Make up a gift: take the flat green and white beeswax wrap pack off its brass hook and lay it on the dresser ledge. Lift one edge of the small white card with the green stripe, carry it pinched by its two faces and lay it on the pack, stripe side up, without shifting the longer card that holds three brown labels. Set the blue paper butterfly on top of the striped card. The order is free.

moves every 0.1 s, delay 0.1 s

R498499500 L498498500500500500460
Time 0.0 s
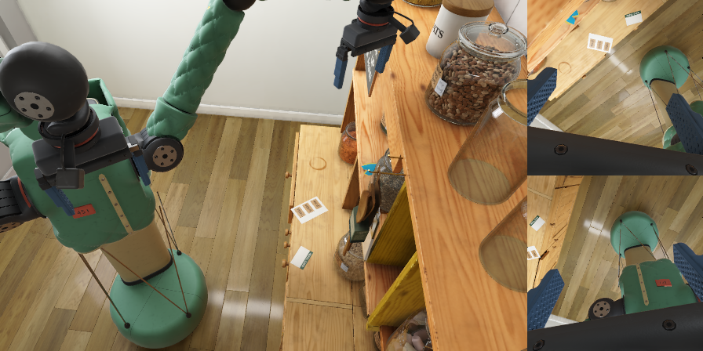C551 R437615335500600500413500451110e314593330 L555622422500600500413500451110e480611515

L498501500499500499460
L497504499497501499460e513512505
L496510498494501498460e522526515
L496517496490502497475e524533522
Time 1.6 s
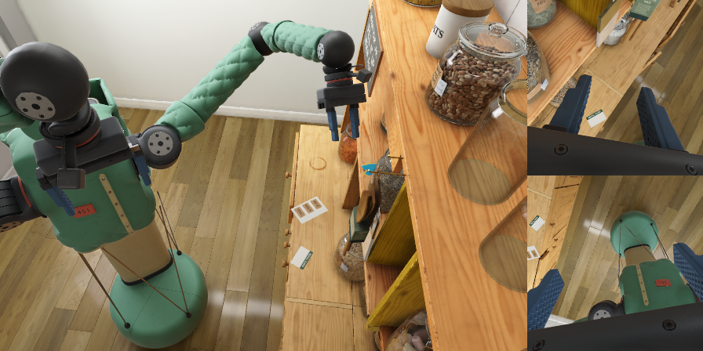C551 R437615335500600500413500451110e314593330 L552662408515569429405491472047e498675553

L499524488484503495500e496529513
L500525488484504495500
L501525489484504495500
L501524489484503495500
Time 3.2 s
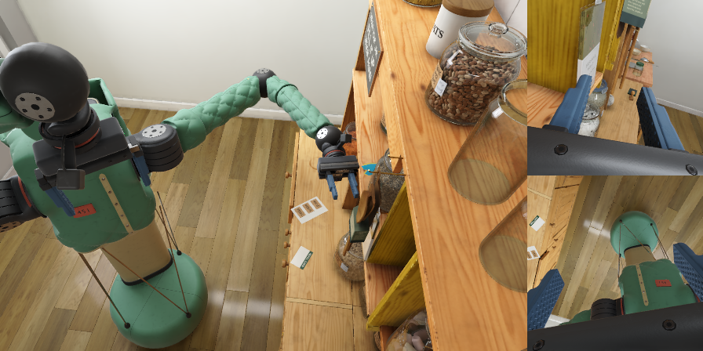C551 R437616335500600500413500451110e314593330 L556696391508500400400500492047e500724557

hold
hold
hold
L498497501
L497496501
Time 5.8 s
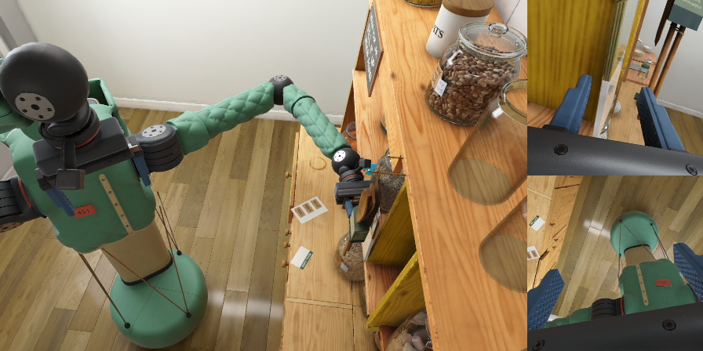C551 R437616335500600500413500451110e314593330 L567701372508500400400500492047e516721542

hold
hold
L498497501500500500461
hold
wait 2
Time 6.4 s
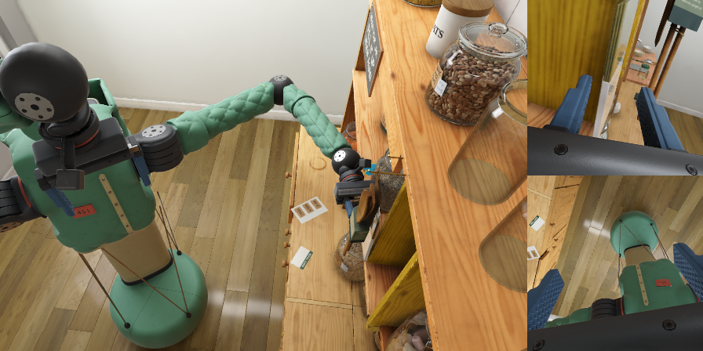C551 R437616335500600500413500451110e314593330 L567700372508500400400500492025e516721542

hold
L497498500500500500497
hold
L498498500
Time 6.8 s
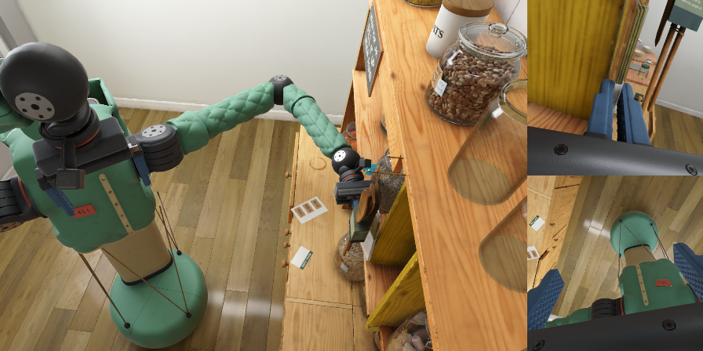C551 R437616335500600500413500451110e314593330 L567700372508500400400500492006e516721542

L498498500500500500508
L498497501
L497496501
L495495501
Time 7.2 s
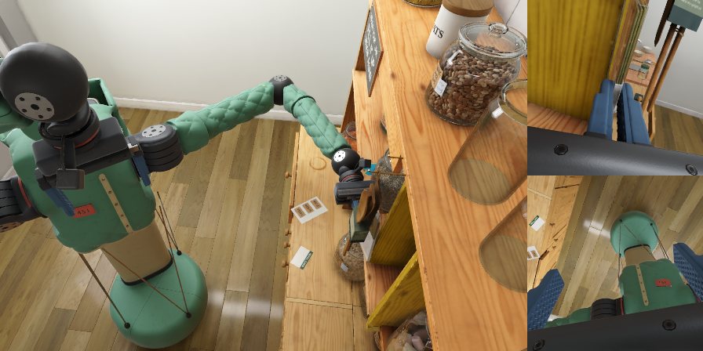C551 R438616335500600500413500451110e314593330 L567700372508500400400500492006e516721542

L493494501
L492493501
L491494502
L491496506
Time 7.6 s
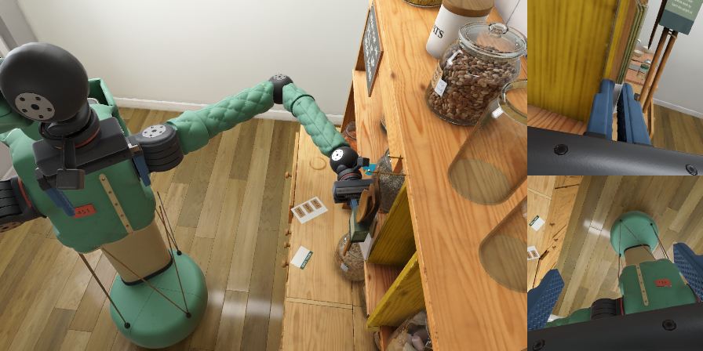C551 R437616335500600500413500451110e314593330 L565699372508500400400500492006e515719543

L491496511
L491497518
L492498525
L491497529
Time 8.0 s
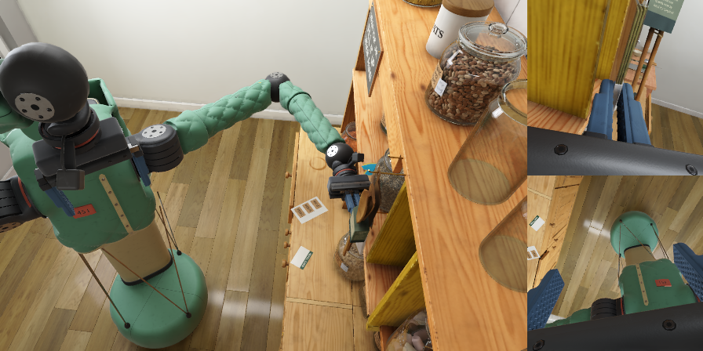C551 R438616335500600500413500451110e314593330 L562699378508500400400500492006e509722549

L490497529
L492498522
L494498515
L496498506
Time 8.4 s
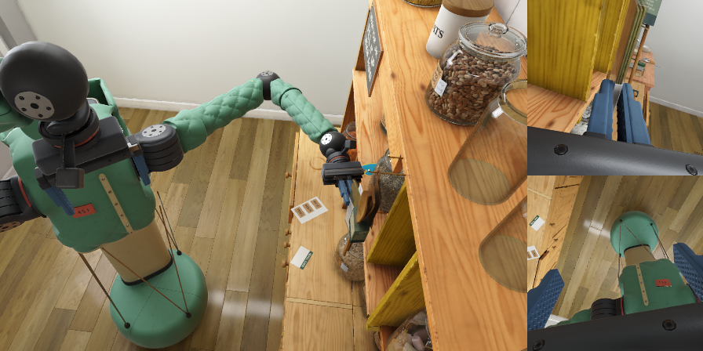C551 R437615335500600500413500451110e314593330 L559698389508500400400500492006e502726555

hold
hold
L498498501
hold
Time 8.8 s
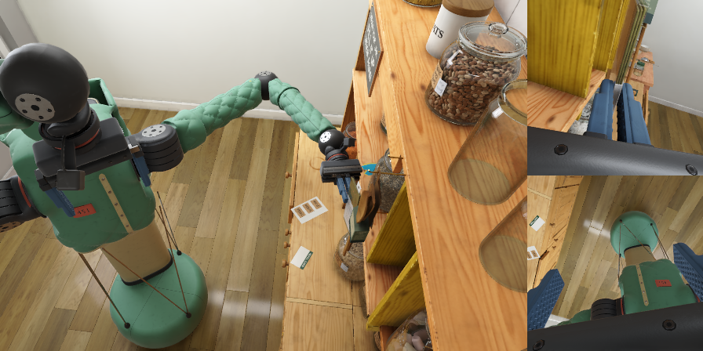C551 R438616334499600500413500451110e314593330 L559698390508500400400500492006e501726556

hold
hold
L498498500
L498498500
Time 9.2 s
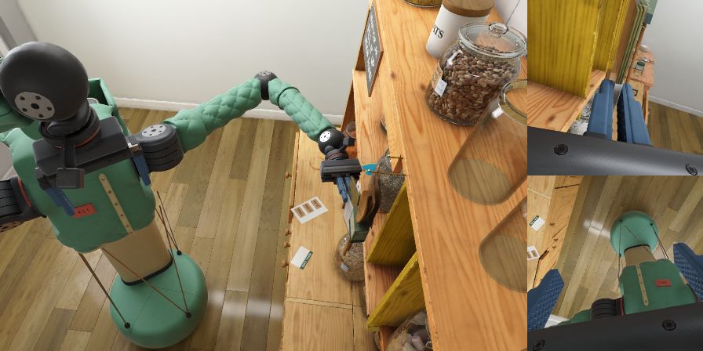C551 R437615335500600500413500451110e314593330 L558698390508500400400500492006e501726556

hold
hold
hold
L496499502502500501500
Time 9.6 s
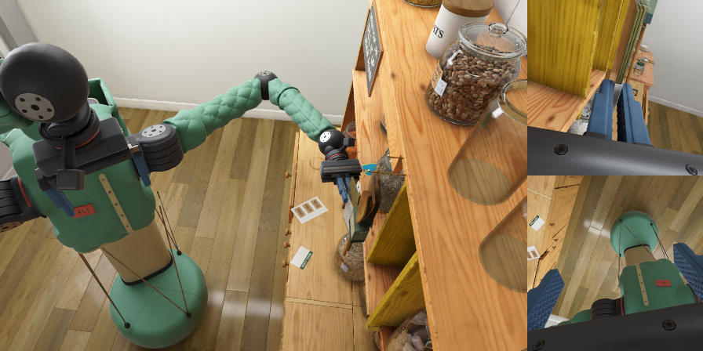C551 R437616335500600500413500451110e314593330 L558698390508500400400500492006e501726556

L494501503504499503500e498483504
L492503505507499506500
L490505506510500509500
L488507507512500511500e497476504
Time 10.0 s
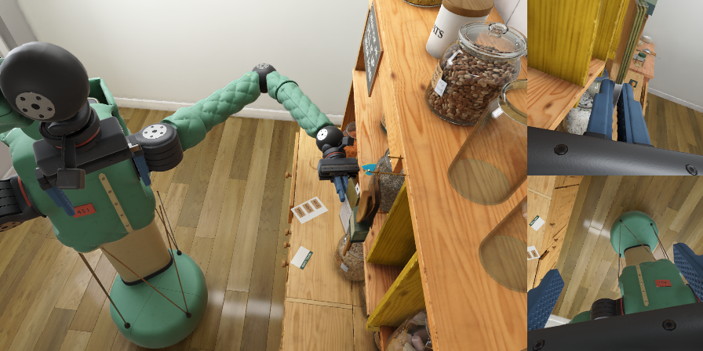C551 R437616335500600500413500451110e314593330 L556701392508511401401491490006e499715559

L488509508513499512500e496478503
L488510509513498512500e495475504
L488510509514498512500e497473501
L487510509514497512500
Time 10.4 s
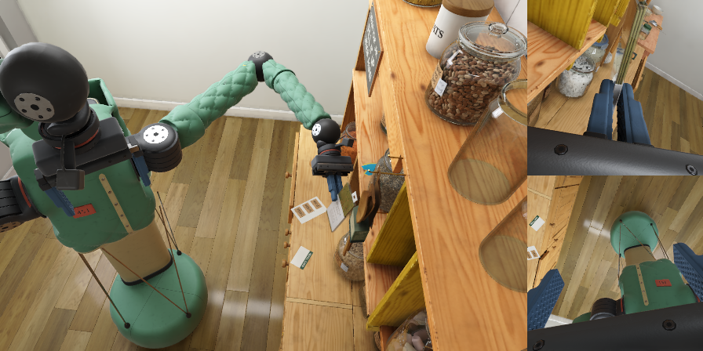C551 R438616335500600500413500451110e314593330 L551706395507532406404476485006e496703561

L486511508514497512500
L486511508514496511500
L486512508514496510500
L487512508514496510500
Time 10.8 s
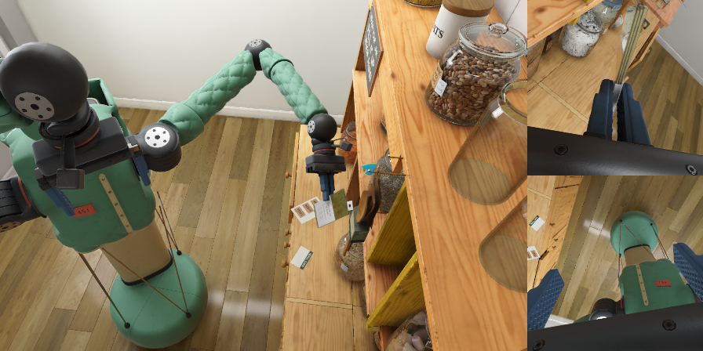C551 R437616335500600500413500451110e314593330 L546712399505553415411464472006e493691561

L487513508514495510500
L487514507515494510500
L487514507515493509500
L486514506514493508500
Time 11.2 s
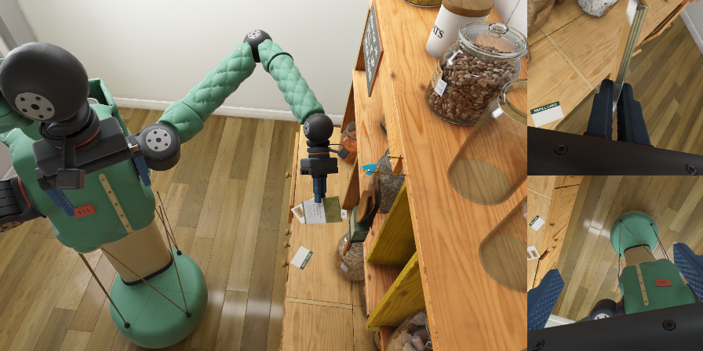C551 R438616335500600500413500451110e315593330 L541718402503571430420459456006e494680558

L486516506514492508500
L487517506514491507500
L487518505514490506500
L487519503514490505500
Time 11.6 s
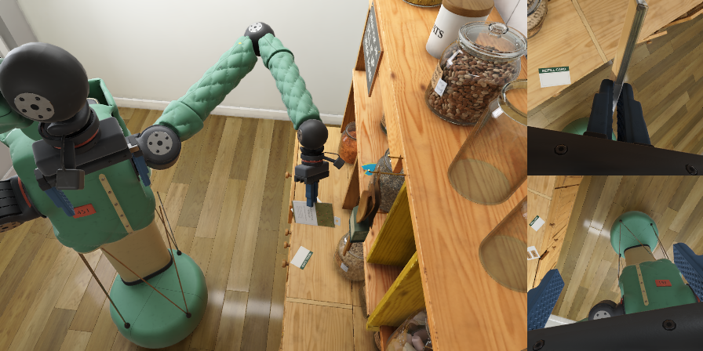C551 R437616335500600500413500451110e314593330 L536727404503585447432463437006e496671553

L487521501513489505500
L488523499512487504500
L488525498511486502500
L489527495510485500500
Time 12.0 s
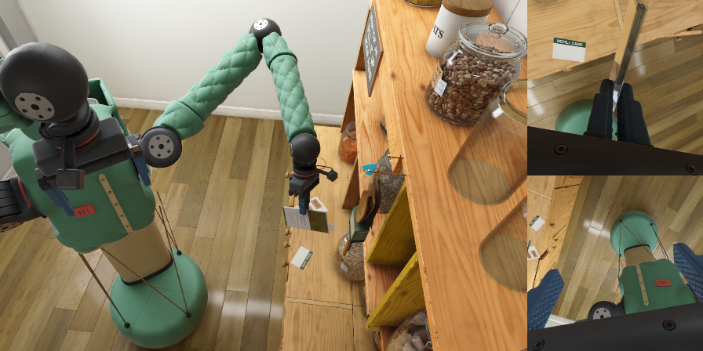C551 R438616335500600500413500451110e315593330 L531738404506593465448473419006e502664545

L490528492508484499500
L492528490505483498500
L493528488502482498500
L495528485500482497500e530524478
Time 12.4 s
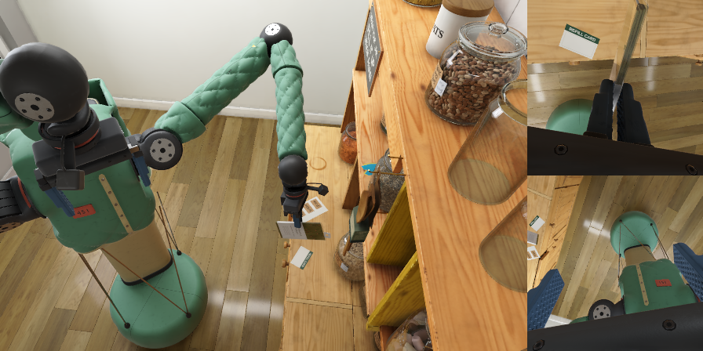C551 R437616335500600500413500451110e315593330 L528751399515596476471481406006e512666534

L497528483498483496500e531534477
L497526482496483495500
L498526481494483495500
L499524481492483495500
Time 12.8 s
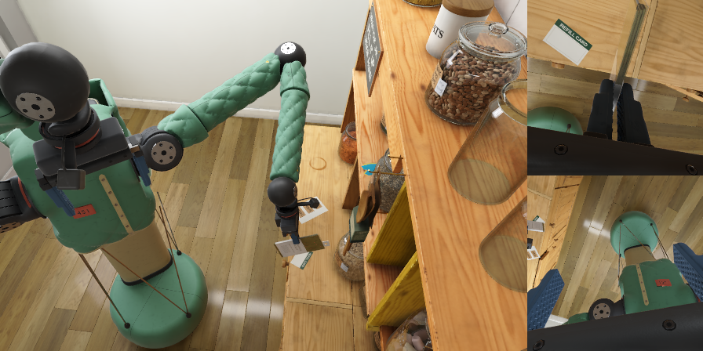C551 R438616335500600500413500451110e314593330 L528764391528593477495477403006e524680525

L500522481491484496500e521540481
L500521480490485496500e519540482
L501521480489485496500e516547482
L501520481489486496500e513547484
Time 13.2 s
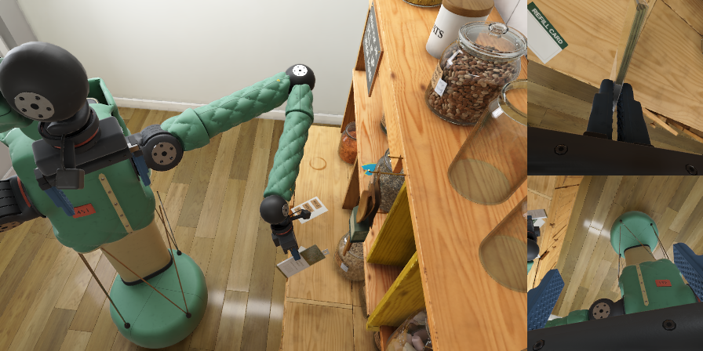C551 R437616335500600500413500451110e314593330 L528775382539587471516463409006e532698518

L502519480488487496500
L503518481487488497500
L502518480486488497500
L502517481486488497500
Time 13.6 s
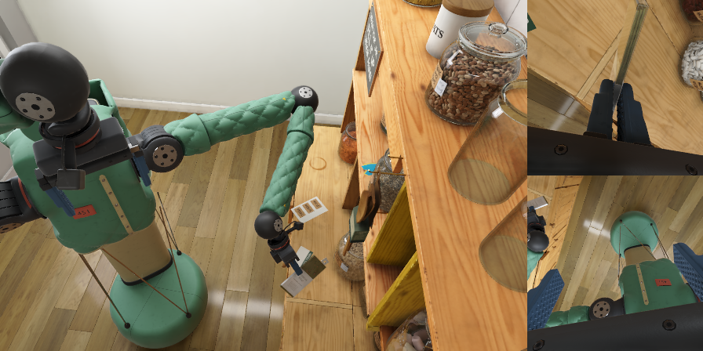C551 R438616335500600500413500451110e314593331 L530784373550579464530445422006e535716512

L503517480486488497500
L504515480486489497500e502541485
L503515481485489498500
L503515481484490498500
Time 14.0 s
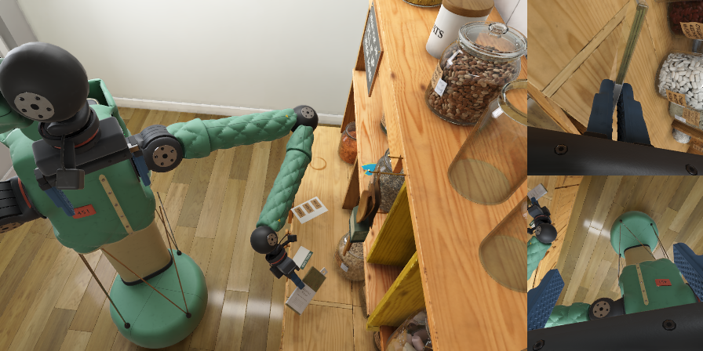C551 R438615335500600500413500451110e314593330 L532791364559568457541429443006e536733506

L503515481485491498500
L503512482486492498500e490551491
L503510484487493498500e481564496
L503511487488494498500e474569500
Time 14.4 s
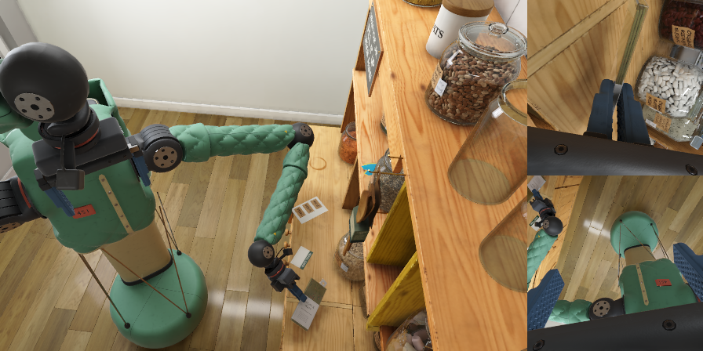C551 R437616335500600500413500451110e314593330 L534798355566557451545418465006e532755503

L503513489489494499500e471566499
L503514492491495499500e472556499
L502513495495497499500e475545500
L501510498498499499500e479533500
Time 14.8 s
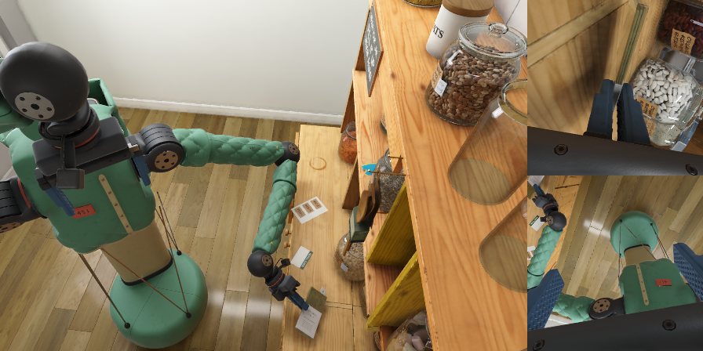C551 R437616335500600500413500451110e314593331 L536804352570550449546414479006e520778503

L500506500e485523500
L500503501e491514500
hold
hold
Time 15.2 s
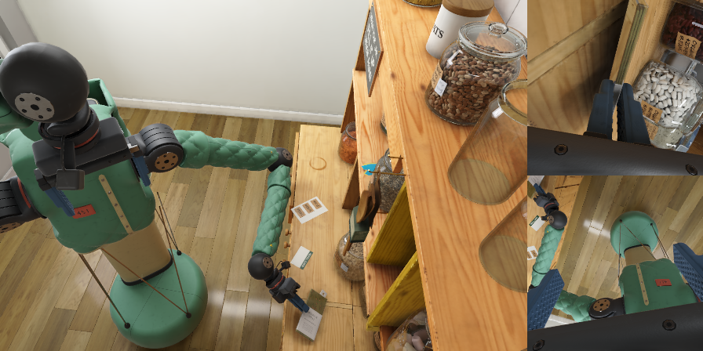C551 R437616335500600500413500451110e314593331 L537807352571549449546413479006e516785504

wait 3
L499499500
hold
L499499500
hold
hold
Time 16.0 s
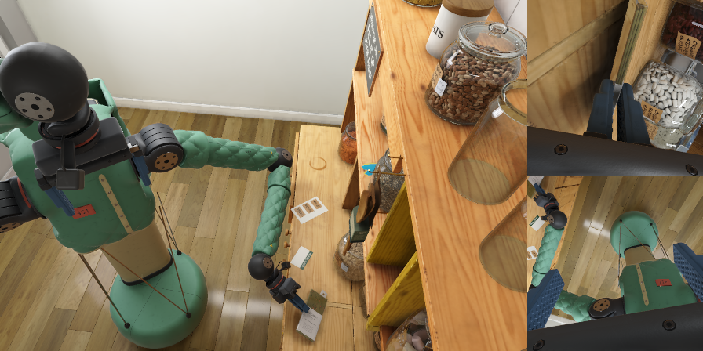C551 R437616335500600500413500451110e314593331 L537807351571549449545413479006e516785504

L498499501501499501519e497507496
L497500501503498503500e493515493
L495503501506497506500e488523487
L494504502508495508500e484530481
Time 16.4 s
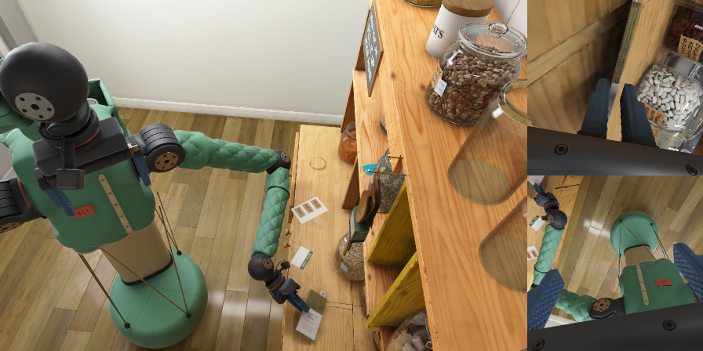C551 R437616335500600500413500451110e315593331 L536808352570555454550417477026e513790501

L493504503509493509500e482534476
L492503504510493509500e482533474
L491499506508495508500e485526478
L492494509506496506500e488519486
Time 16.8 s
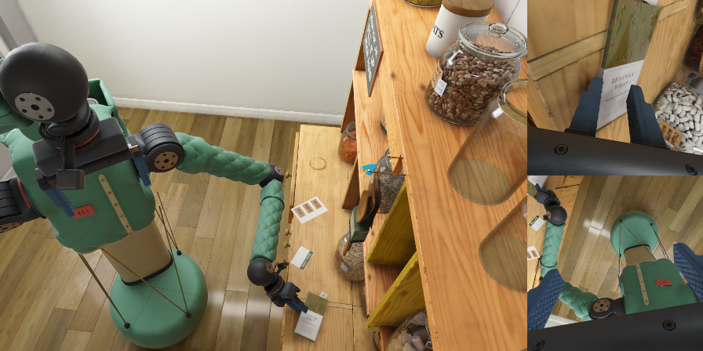C551 R437616334500600500413500451110e315593331 L533810354565569468563428471025e505803493

L496490516503496502500e485516496
L501487524501496500500e482514507
L506490533500495498500e474516516
L511493542500493497500e470515524
